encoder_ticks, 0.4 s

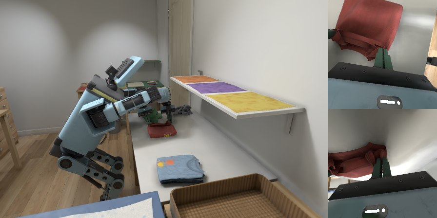R joints 143 -7 -117 68 -78 103 -22, 557 -49 45, 5 -58 -81, 100 -1 7, 4. L joints 119 30 -85 133 66 -63 18, 393 -34 43, 21 -59 -78, -98 -8 -20, 2. Torso joints 274. Base. Camera 211 -1318 598, 22 92 -33, 97 -23 -1
3678,1972,716,2825,1159,3222,1800,4,3401,2390,1085,3561,2796,1329,2253,2,274,0,0,2048

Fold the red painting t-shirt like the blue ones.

3680,1947,708,2795,1159,3252,1784,6,3393,2410,1100,3569,2799,1352,2246,0,274,0,0,2048
